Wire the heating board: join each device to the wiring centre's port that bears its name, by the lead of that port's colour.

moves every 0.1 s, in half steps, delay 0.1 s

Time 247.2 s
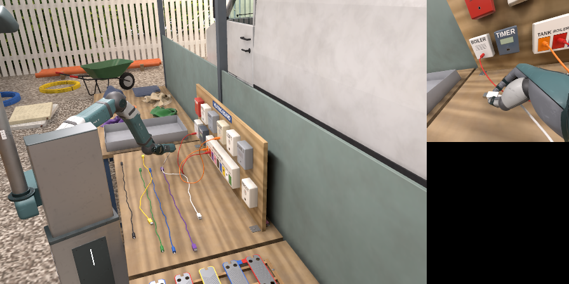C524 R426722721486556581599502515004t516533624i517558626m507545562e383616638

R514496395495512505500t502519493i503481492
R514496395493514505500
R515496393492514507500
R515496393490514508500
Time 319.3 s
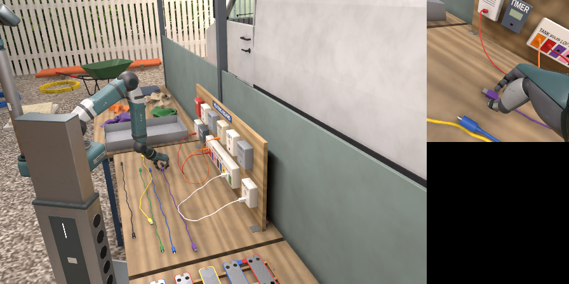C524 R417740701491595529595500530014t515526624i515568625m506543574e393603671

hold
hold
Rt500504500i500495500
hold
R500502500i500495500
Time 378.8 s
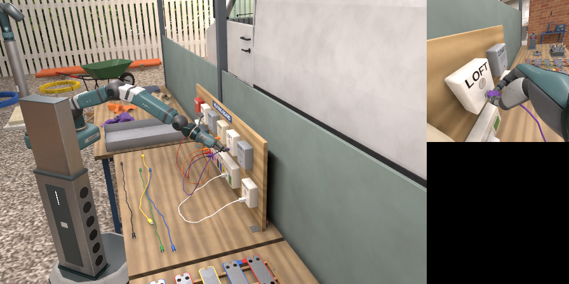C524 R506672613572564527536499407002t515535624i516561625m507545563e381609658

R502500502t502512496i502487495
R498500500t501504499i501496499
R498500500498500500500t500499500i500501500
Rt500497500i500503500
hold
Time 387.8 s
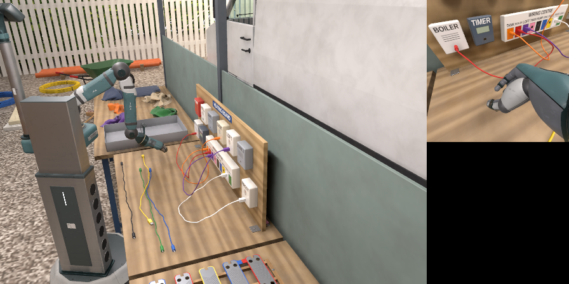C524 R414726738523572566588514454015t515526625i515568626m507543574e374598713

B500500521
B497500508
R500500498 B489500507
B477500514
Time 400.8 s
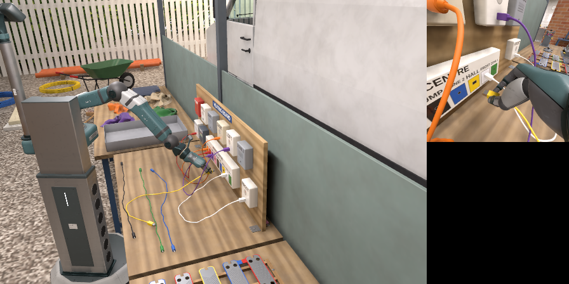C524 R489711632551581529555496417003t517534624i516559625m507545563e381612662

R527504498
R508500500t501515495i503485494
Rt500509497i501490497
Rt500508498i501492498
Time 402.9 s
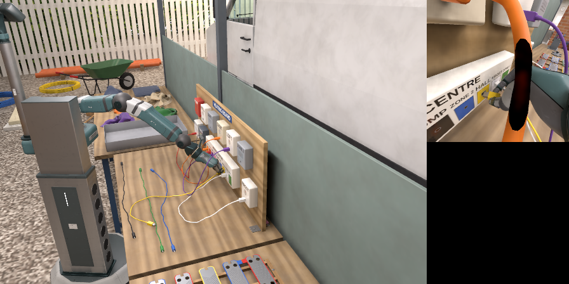C524 R501712633545584530560496420004t515533624i516558625m507545563e385627663

Rt504519494i503483494
hold
hold
R502500502t504515496i502486495
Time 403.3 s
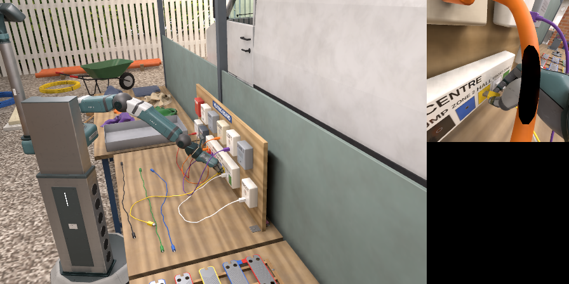C524 R501712633545584530560496420003t515534624i516559625m507545563e385627663

Rt504512496i502488495
R501500504500498500500t504510497i502489496
R500500508t504509497i501491497
R500500510
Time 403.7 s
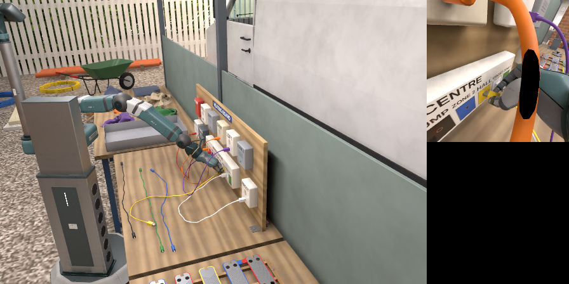C524 R501712633545584530560496420003t515534624i516559625m507545563e385626663

R502500511t503508498i501492498
R501500513500498500500t503507498
R503500515t503506499
R503502515
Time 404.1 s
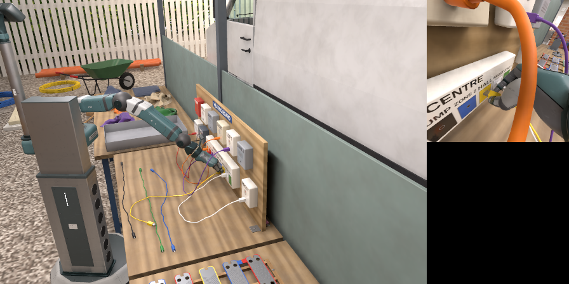C524 R500712634545584530561496421003t515534624i515561626m507545563e385625663

R503502513500498500500i501491498m500500501
R502502509
R503500507t500505498i501491497
hold
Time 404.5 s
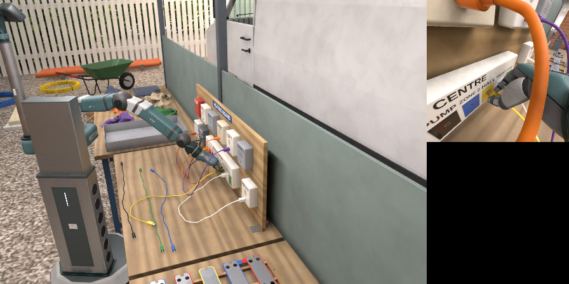C524 R500712636544584530561496421004t517534624i515561626m507545563e385625664

hold
hold
hold
Rt501511497i502486495m499500501
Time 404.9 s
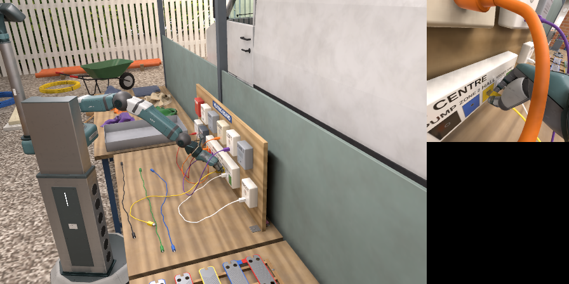C524 R500711636544584530561496421004t517534624i515561626m507545564e385625664

R503502507t502518494i504478492
R506502509t502522492i505475490
R509502514500498500500m500500499
R511506515
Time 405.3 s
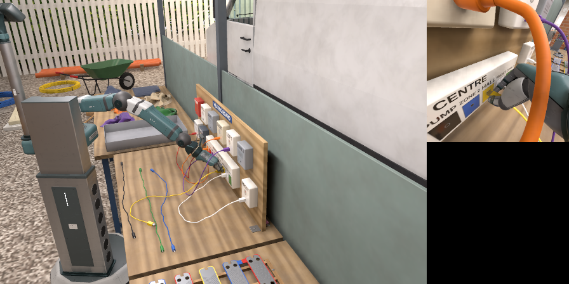C524 R501711636544584531561496421003t517535624i515561626m506545564e385625664

R511510515t503519493
R511508515
R511506515
Rt504521492i505475490
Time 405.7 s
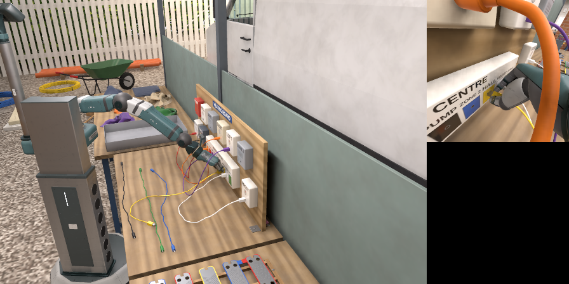C524 R502711636545584531562496421002t514536623i515561626m506545563e385627664

hold
hold
hold
hold
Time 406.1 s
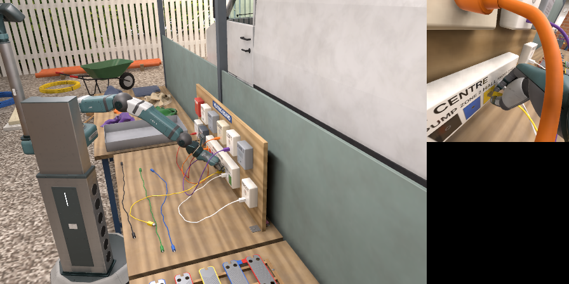C524 R502711636545584531562496421001t512537623i515562626m506545563e385627664

hold
hold
R503508515t505517494i504477491m500500499
R499508514t504513496i503481493
R499508514t504510497i503483494
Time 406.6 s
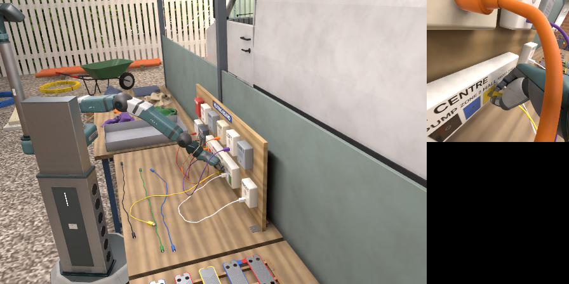C524 R501711636545584531562496421001t513537623i515562626m506545563e385626664

R501506516t503508498i503485495
R501506516t502506499i502485496
Rt502505499i502486496
R502506519t501503499i502487497
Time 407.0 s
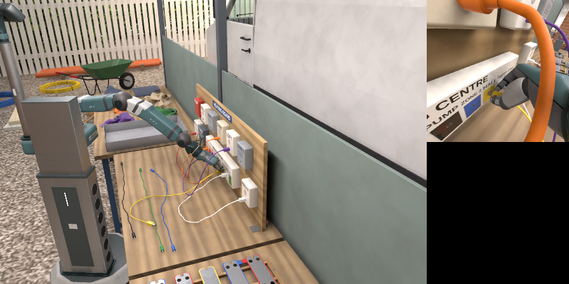C524 R501711637545584531562496421002t513538623i515564626m506545562e385625664

R504506519
R504506519
R503504513500498500500i501491497
R502502509i501493498m500500501
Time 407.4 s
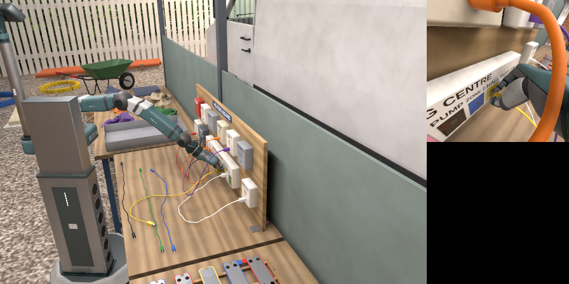C524 R501712639544584531562496422004t513534624i515560626m506545562e385625665

R503500505
hold
Rm500500501
hold
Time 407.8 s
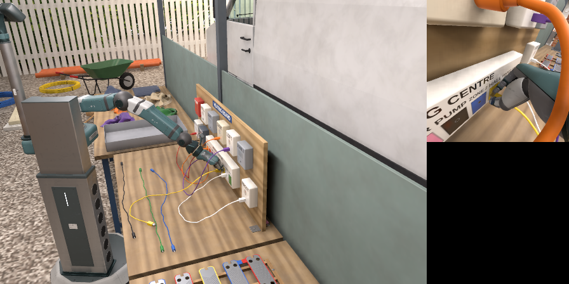C524 R501712640544584531563496422003t513534624i516560626m506545563e385625665

hold
Rt503513496i502490497m500500501
R496500499t504519493i503485494
Rt504520493i503484494
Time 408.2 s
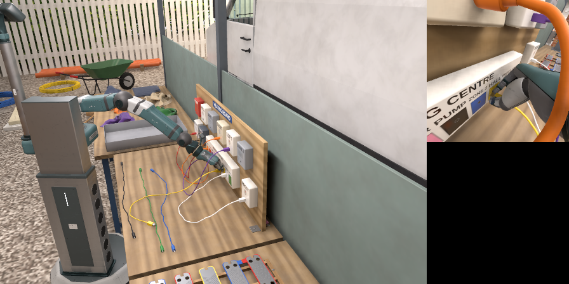C524 R501712640544584531563496422003t513534624i516559625m506544564e385625665

R494500499t503516495i502486495m500500499
R488500499t502510497i500491497m500501499
R478500495500500500500t502508498i500493498
R473500492500500502500
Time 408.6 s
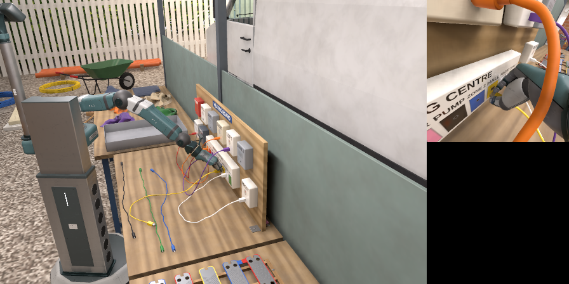C524 R499712639544584531562496422002t513535624i516560626m506545563e385622665

R473500492500500502500
R483498494
R492500498500500500500
hold
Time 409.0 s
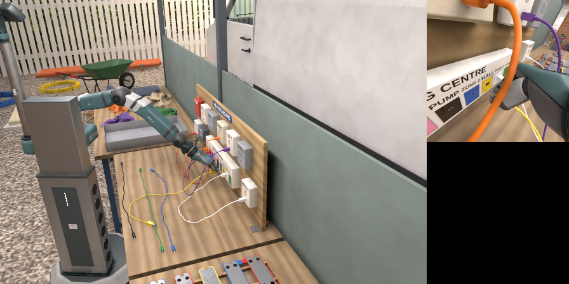C524 R495712638544585530562496422003t513535624i516561626m506545563e384619664

hold
R477506495
R453512492498502500500
R440514491
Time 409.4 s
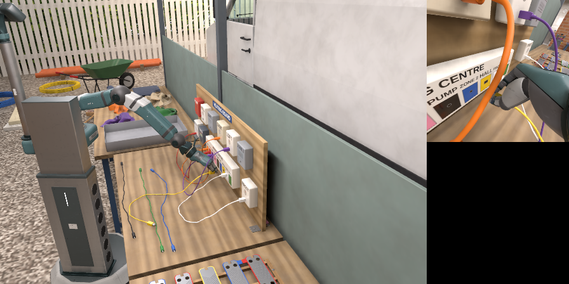C524 R492713637544585530562495421003t513535624i516561626m506545563e383618664

R440514493498502502500
R440516493
R444516494500502502500
R464510496
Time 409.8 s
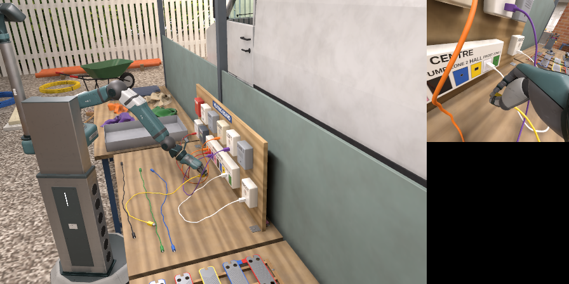C524 R478717635544585527560494420003t513535624i516561626m506545563e379610662

hold
hold
hold
R500498500500500500500
